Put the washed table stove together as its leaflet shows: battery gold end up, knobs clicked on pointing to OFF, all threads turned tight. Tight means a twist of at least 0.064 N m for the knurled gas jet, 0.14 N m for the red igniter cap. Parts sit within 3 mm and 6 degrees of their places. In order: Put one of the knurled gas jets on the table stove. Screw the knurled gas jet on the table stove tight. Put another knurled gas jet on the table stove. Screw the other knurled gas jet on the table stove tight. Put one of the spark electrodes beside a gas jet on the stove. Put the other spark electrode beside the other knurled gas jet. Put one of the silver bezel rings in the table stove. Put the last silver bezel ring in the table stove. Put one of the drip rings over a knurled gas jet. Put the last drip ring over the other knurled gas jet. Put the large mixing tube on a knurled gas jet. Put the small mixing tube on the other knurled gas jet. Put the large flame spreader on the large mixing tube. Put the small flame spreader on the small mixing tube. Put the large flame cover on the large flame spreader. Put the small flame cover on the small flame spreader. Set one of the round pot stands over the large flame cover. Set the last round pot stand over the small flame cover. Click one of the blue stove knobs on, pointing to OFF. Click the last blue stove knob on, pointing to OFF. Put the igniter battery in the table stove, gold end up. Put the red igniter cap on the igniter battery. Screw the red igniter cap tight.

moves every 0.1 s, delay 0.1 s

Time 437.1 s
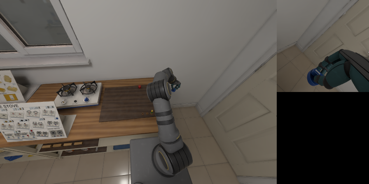C549 R581643391504600500599496512007t513528604i520547605m506548605e524570317 E494549

B500534500
B500539501
B500543501
B500548500
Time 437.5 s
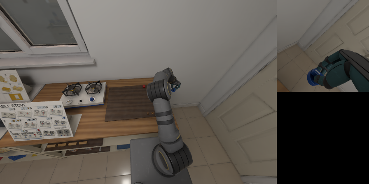C549 R580643391504600500599496512007t513528604i520547605m506548605e524570317 E494549

B500553500
B500557500
B500561501
B500564501
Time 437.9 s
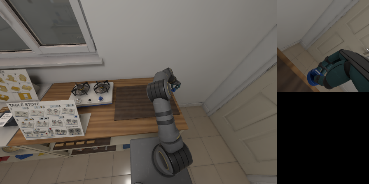C549 R580643391504600500599496512007t513528604i520547605m506548605e524570317 E494549

B500567501
B500570500
Rt503515495 B500573500
B500576500
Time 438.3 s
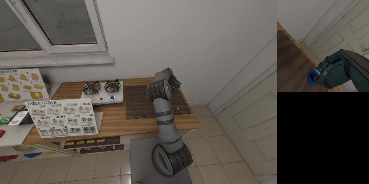C549 R580643391504600500599496512007t513528604i520547605m506548605e524570317 E494549

B500578501
B500579501
B500580501
B500581501
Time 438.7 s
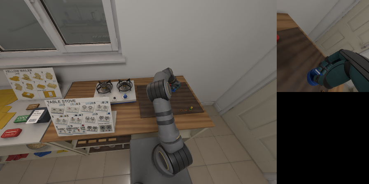C549 R581643391504600500599496512007t514528604i520547605m506548605e524570317 E494549

B500582501
B500582500
B500582500
B500581500
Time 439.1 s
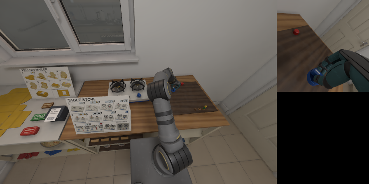C549 R581643391504600500599496512007t514528604i520547605m506548605e524570317 E494549

B500580501
B500579501
B500578501
B500575500
